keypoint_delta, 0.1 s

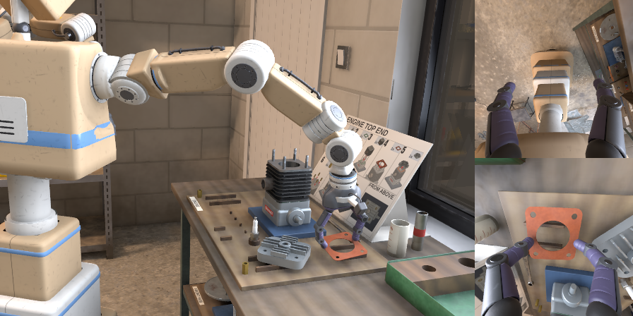R 263 470 1012, 9 98 15, -95 13 -29, 66, tips 0 -41 146, 0 41 146. L -440 316 1403, 0 100 0, 98 0 -19, 126, tips 0 75 146, 0 -74 147. Base. Camera 529, 1 27 96, 100 -4 0

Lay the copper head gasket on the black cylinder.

R500491499486502497513498505t500505499i500492499 L500500500500500500500500500 B500500500
